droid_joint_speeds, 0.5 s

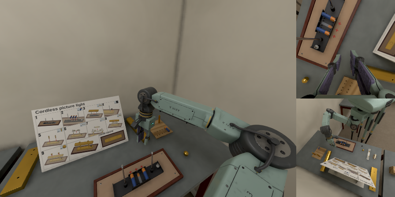R joints 55 109 -74 113 -61 94 -84, 627 62 108, -7 9 -99, 56 83 4, 26. Torso joints 615. Base. Camera 248 7 518, 91 7 -41, 8 -100 0

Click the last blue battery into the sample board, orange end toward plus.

[-0.07, 0.04, -0.22, -0.50, -0.13, 0.04, 1.06, 0.78, -0.002, 0.000, 0.000, 0.000]
